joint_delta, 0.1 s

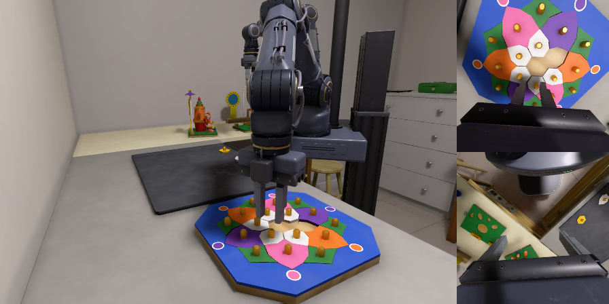R joints -30 10 4 107 -18 75 40, 342 -90 281, 0 0 -100, 0 100 0, 110. L joints 68 38 -27 67 18 59 -22, 118 741 59, -1 0 -100, -95 31 1, 28. Torso joints 510. Base. Camera 56 1183 304, 29 -92 -27, -95 -30 -2

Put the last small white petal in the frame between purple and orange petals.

L443448481605486452555500 B500500500
